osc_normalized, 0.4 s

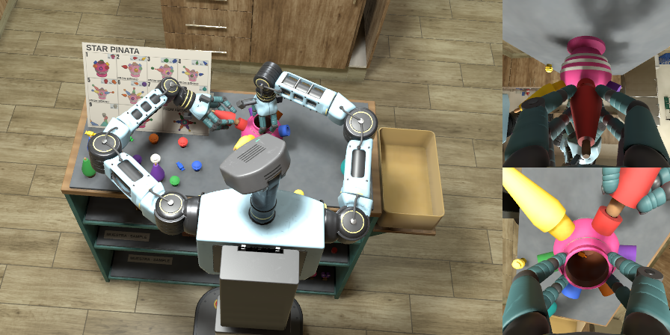R 490 5 1031, 1 0 -100, 95 33 1, 53, tips 19 -33 131, 19 36 131, -19 36 131, -19 -33 130. L 502 118 1017, -8 -89 -46, 100 -9 0, 24, tips 19 20 130, 19 -21 130, -19 -21 131, -19 21 131. Base. Camera -635 45 2566, 53 -1 -85, 5 -100 4

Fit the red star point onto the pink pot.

[0.000, 0.000, 0.000, 0.000, 0.000, 0.000, 0.31, -0.006, -0.007, 0.001, 0.000, 0.000, 0.000, 0.000, 0.000, 0.000, 0.000, 0.000, 0.000, -0.005, -0.049, -0.025, 0.000, 0.000, 0.000, 0.83, 0.000, 0.000, 0.000, 0.000, 0.000, 0.000, 0.000, 0.000, 0.000, 0.000, 0.000, 0.000, 0.000, 0.000, 0.000]
